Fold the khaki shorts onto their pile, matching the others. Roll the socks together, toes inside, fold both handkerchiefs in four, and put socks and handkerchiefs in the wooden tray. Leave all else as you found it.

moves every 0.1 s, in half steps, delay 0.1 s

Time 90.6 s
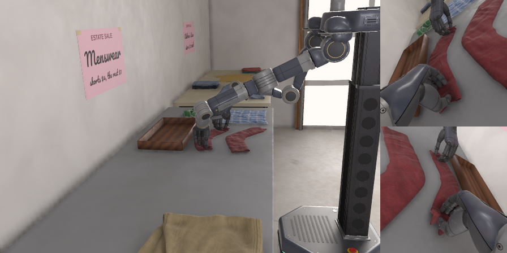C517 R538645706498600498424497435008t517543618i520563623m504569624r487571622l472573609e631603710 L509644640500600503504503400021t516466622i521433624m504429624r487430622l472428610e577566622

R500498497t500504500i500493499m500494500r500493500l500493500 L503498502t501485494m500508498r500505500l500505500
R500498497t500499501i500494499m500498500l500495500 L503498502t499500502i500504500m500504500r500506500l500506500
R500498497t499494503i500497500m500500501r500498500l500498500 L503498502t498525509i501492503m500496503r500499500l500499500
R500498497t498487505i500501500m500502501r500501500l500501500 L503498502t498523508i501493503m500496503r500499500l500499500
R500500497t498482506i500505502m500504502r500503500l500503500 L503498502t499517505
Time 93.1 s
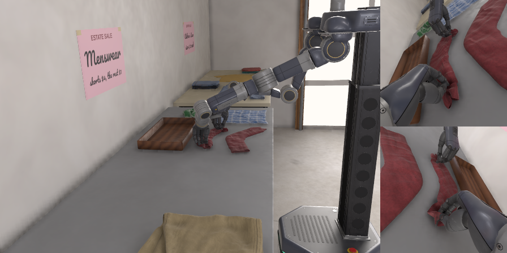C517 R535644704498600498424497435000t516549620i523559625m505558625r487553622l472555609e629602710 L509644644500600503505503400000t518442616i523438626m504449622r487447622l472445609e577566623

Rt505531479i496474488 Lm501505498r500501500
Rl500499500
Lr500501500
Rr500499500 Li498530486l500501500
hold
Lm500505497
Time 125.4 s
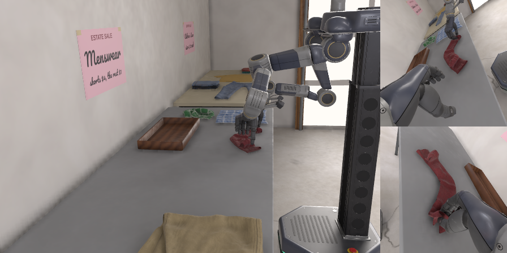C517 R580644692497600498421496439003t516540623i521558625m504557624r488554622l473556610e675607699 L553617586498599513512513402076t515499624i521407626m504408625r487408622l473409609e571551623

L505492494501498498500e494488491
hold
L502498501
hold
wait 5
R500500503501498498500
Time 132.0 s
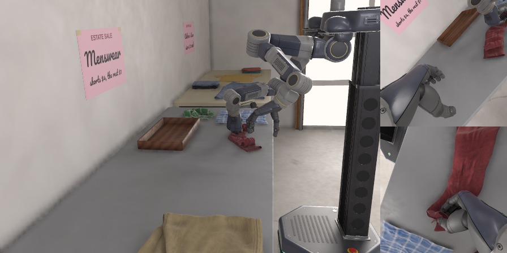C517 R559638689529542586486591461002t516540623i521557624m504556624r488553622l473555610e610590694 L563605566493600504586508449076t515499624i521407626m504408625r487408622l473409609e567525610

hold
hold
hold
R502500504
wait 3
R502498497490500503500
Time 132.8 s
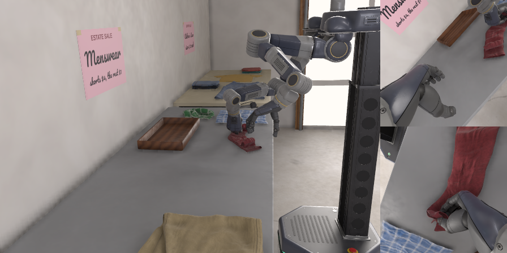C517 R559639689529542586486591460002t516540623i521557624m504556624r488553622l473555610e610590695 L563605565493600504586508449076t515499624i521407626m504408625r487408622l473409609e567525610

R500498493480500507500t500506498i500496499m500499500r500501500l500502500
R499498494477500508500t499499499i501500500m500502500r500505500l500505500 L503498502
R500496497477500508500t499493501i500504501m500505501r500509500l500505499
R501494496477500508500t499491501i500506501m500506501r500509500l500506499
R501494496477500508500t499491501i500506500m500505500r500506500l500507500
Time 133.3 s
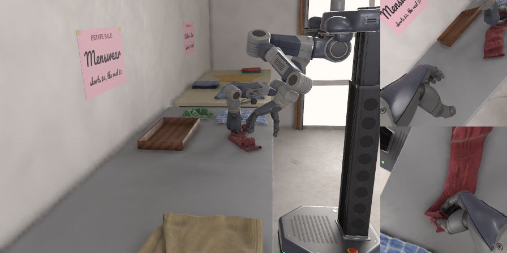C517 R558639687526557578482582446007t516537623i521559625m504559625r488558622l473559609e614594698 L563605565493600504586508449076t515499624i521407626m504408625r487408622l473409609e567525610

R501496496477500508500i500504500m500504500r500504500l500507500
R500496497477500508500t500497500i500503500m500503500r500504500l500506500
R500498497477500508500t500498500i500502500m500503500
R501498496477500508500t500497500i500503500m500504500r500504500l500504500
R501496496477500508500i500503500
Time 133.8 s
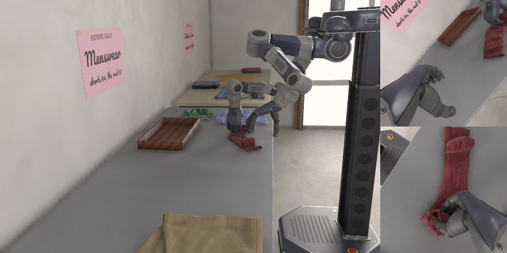C517 R558639685521576561476564428023t515528624i521566625m504566625r488566622l473568609e620598701 L563605566493600504586508449076t515499624i521407626m504408625r487408622l473409609e567525610

R501496496476500509500t500496500i500504500m500504500r500504500l500504500
R501498498474500508500m500502500
R500500497477500508500t500497500i500503500m500503500r500503500l500503500
R501498496480500507500
R502498497480500507500t501498500i500502500m500502500r500502500l500502500
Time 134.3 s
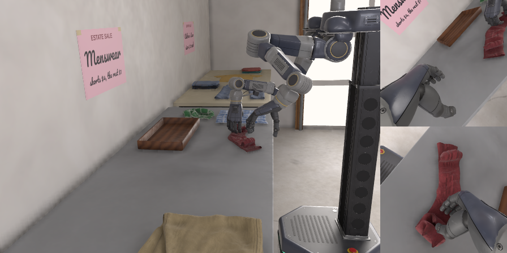C517 R557639683514590542471544415033t514523624i521571625m504571625r488572622l473574609e626601703 L563605566493600504586508449076t515499624i521407626m504408625r487408622l473409609e567525610

R501500498481500506500
R501502498481500506500t500498500i500501500m500502500r500502500l500502500
R501500498481500506500i500501500m500501500
R500500497484500505500t500498500i500502500m500502500
R501502498485500504500m500501500
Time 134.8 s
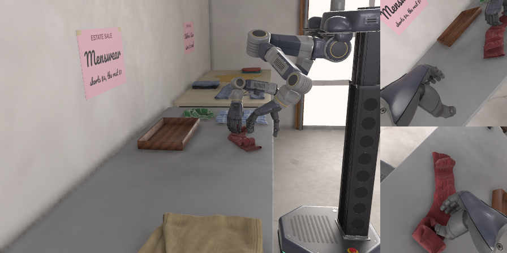C517 R556639681509596526469527409037t515521624i521573625m504573625r488574622l473576609e629602704 L563605566493600504586508449076t515499624i521407626m504408625r487408622l473409609e567525610

R501502498484500505500t500498500m500501500r500501500l500501500
R503502500485500507500m500501500
R503504500486500505500t500498500i500501500r500502500l500502500
R500504500486500505500m500501500
R502504501485500507500i500502500m500501500
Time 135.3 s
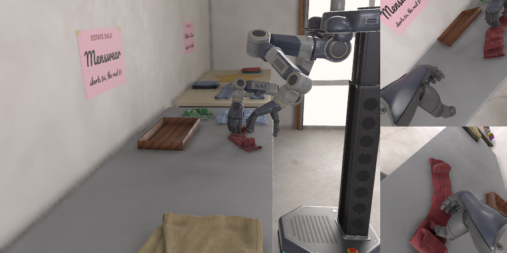C517 R556640680504599512468512406041t515519624i521575625m504575625r488575622l473577609e633604705 L563605566493600504586508449076t515499624i521407626m504408625r487408622l473409609e567525610

R502504501485500507500t500499500m500501500
R502502501486500505500t500499500m500501500r500501500l500501500
R502504501488500503500m500501500
R502506501488500503500
hold
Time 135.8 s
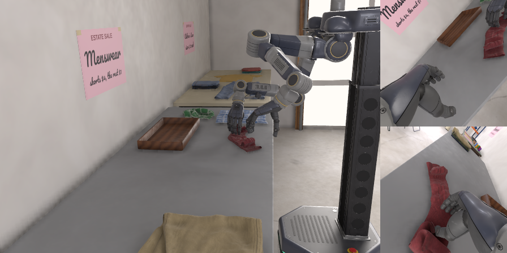C517 R556641680499600499468498405044t515517624i521576625m504576625r488577622l473579609e636605705 L563605566493600504586508449076t515499624i521407626m504408625r487408622l473409609e567525610

hold
Rt500499500
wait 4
R503496500t500498500i500502500m500502500r500502500l499502500
R503492500t501495501i500504500m500504500r500505500l500504500
R501486498t500494500i500506500m500506500r500506500l500506500
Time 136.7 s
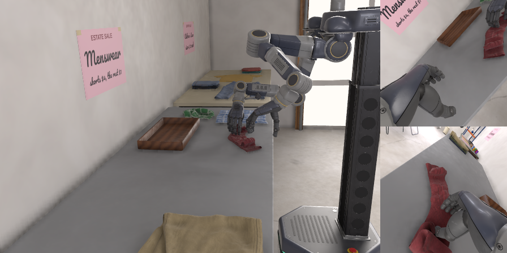C517 R556641680498600496468495405046t515516624i521577625m504577625r488577622l473579609e636605705 L563605566493600504586508449076t515499624i521407626m504408625r487408622l473409609e567525610

R501478498t500497500i500504500m500503500r500503500l500504500
R501474498t500495500i500505500m500505500r500505500l500503501
R503472500t500497500l500503500
R505472506497500500500t500494500i500506500m500506500r500506500
R507476515494500501500t500497500i500503500m500503500r500503500l500504499
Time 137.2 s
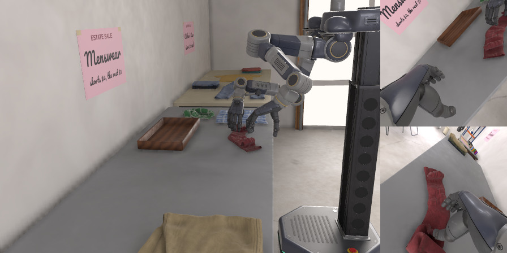C517 R556636679498600496468495405061t515509625i521585625m504585625r487585622l473587610e635605705 L563605566493600504586508449076t515499624i521407626m504408625r487408622l473409609e567525610

R508482523t500494500i500506500m500506500r500506500l500506499
R510486527496500502500t500496500i500504500m500504500r500504500l500504499
R511490528496500502500t500494500i500506500m500506500r500506499l500505498
R511494528497500500500
R511498528497500500500t500495500i500504500m500504500r500504500l499505498
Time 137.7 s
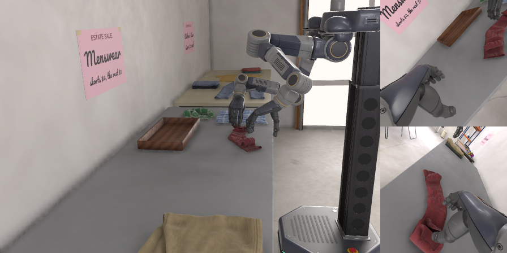C517 R558631685497600492468491406075t515502625i521592625m504592625r487593622l473592608e636605706 L563605566493600504586508449076t515499624i521407626m504408625r487408622l473409609e567525610

R511502528
R509506524
R507506520
R508506513
R504504508
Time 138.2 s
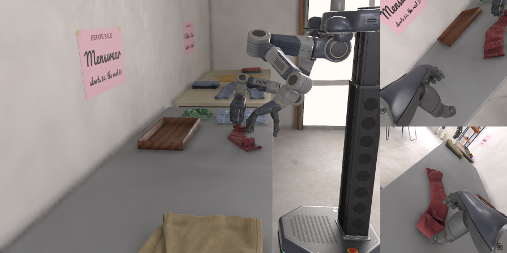C517 R560632692497599490468490406084t515497625i522596625m504596625r487597622l472596607e637605707 L563605566493600504586508449076t515499624i521407626m504408625r487408622l473409609e567525610

R502502504
hold
hold
R498510503500502500500t500502500i499499500m500499500r500499500
R492522507503504500500t500507501i499497501m500498500r500498500l500499500
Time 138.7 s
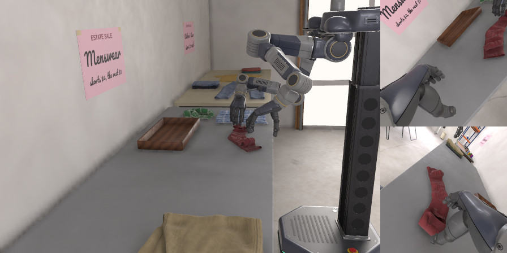C517 R560633693497599490468490406084t515497625i521596625m504596625r487597622l472596607e638605707 L563605566493600504586508449076t515499624i521407626m504408625r487408622l473409609e567525610

R494524505503506500500t500501500i500499500m500499500
R499520502503506500500t500504500i500497500m500498500r500498500
R503518500503504500500t500498500i500502500m501500500
R506518499503502500500t500504500i500499500m500498500l499503499
R504516501503502500500t500499500m500499500r500499500l499503499
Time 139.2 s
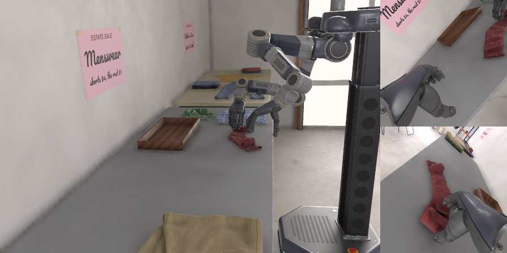C517 R559639694497600493464493407079t515501625i521595626m504594625r487594622l473592608e639606707 L563605566493600504586508449076t515499624i521407626m504408625r487408622l473409609e567525610

R502514501503502500500t500502500i500499500
R502512501t500499499i500499499
R503510500500502500500t500502500i500499500m500499500
R503508500t500507500i500497500m500497500
R503508500500502500500t500501500r500497500l500497501
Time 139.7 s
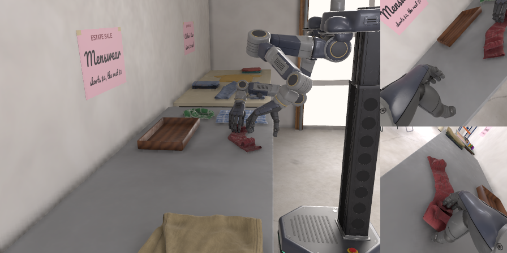C517 R559643694498600495462494408074t515503625i521592626m504592625r487594622l472595607e640606707 L563605566493600504586508449076t515499624i521407626m504408625r487408622l473409609e567525610

Rt500502500i500498500m500499500r500493500l500494502
R501500498i500498500m500497500r500498500l500498501
Rt500501500i500499500m500499500r500495500l500496501
R500498497t500506500i500497500m500498500
R500498497t500511500i500495500m500497500
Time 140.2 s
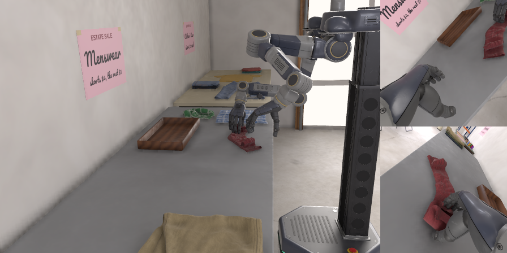C517 R559644694498600495461494408068t515506625i521589626m504589625r487587622l472589609e640606707 L563605566493600504586508449076t515499624i521407626m504408625r487408622l473409609e567525610

R500500497t500508500i500496500r500498500l500498500
R500500497t501510499i500494500m500495500r500496500l500496500
R501498498503500500500t500498500i500496500m500495500l500497500
R501498498t500499500i500499500m500499500r500496500l500497500
R501496496506500499500t499496500i500497500m500496500
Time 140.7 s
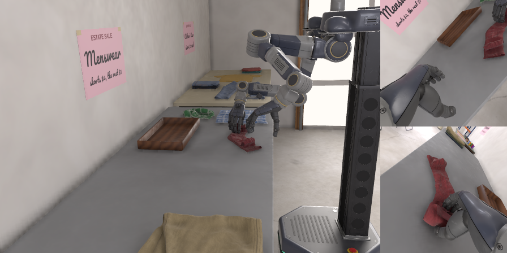C517 R559644693498600496462496408053t515515625i521582626m504584625r488582622l473583609e640606706 L563605566493600504586508449076t515499624i521407626m504408625r487408622l473409609e567525610

R501496496511500496500t500503500i500499500m500499500r500496500l500497500
R501494496515500493500t500508499i500497500m500498500
R500494497515500493500t500500499i500499500l500498500
R498494496515500493500t500503500i500496500m500497500r500496500l500496500
R499494494516500495500t500497501m500497500r500500499l500499500
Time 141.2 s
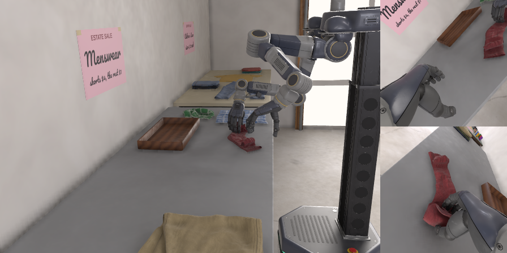C517 R558643692503600507462508408048t515518624i521580626m504582625r488578622l473580609e638605706 L563605566493600504586508449076t515499624i521407626m504408625r487408622l473409609e567525610

R499494494518500493500t500502500i500499500m500499500r500498500l500498500
R499494494518500493500t500507499i500496499m500498499r500498500l500498500
R500494493518498493500t500501500i500499500m500499500
R499494494519498491500t500504500i500497500m500498500r500497500l500497500
R498494493520498493500t501508499i500495500m500497500r500497500l500497500
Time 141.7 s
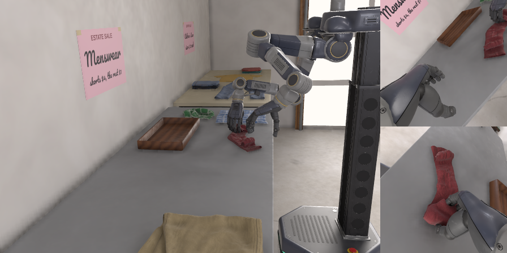C517 R558641691510597524463526411041t515521624i521576625m504579625r488574622l473576609e634604706 L563605566493600504586508449076t515499624i521407626m504408625r487408622l473409609e567525610

R498494493520498493500t501512498i500492499m500496500l500497500
R499494492520498493500i500493499m500495500r500497500l500497500
R499494492520500493500t500503500r500496500l500496500
R499494492520500493500i500499500
R498494493520498493500t499497501i500501501r500499500l500499500
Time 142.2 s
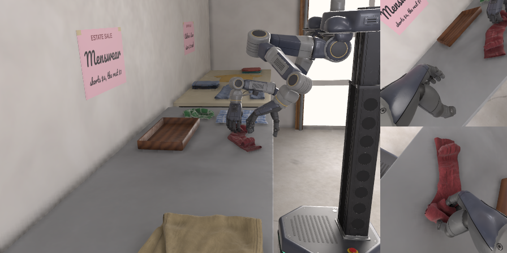C517 R557639689517589543467546418023t516532623i521568624m504573625r488569622l473571609e627601705 L563605566493600504586508449076t515499624i521407626m504408625r487408622l473409609e567525610

R499496492522498491500t499493501i500503501r500503500l500503500
R499496492522500491500t499491501i500504500r500504500l500504500
R497496490522500491500
R499496492523498492500
R499496492522498494500m500499500
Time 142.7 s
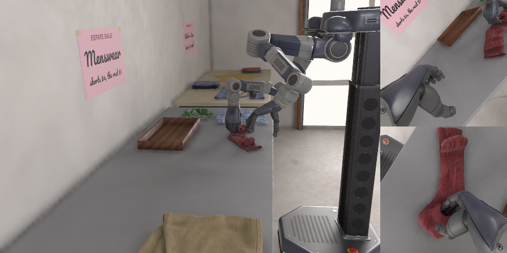C517 R556638687524576561473565429034t515523624i521572625m504572625r488572622l473574609e619597702 L563605566493600504586508449076t515499624i521407626m504408625r487408622l473409609e567525610

R499496492520498493500
R499496492520498493500t500501500i500501500m500501500r500499500l500499500
R499498492520498493500t500501500i500499500m500499500
R499498492520498493500m500499500
R499498492519498494500m500499500
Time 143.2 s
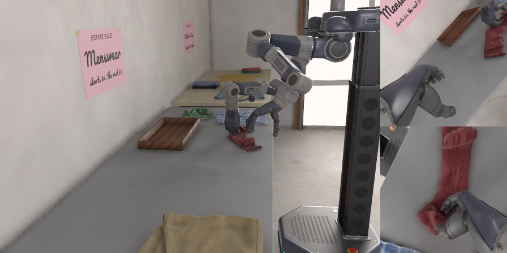C517 R556637685527560575480580444034t515523624i521572625m504572625r488571622l473573609e612592697 L563605565493600504586508449076t515499624i521407626m504408625r487408622l473409609e567525610

R499498492518498493500i500501500r500499500l500499500
R499498492518498493500i500500501r499500500l500500499
R500498493516498495500r500501500l500501500
R502498497511498498500i500499500r500501500l500501500
R502498501
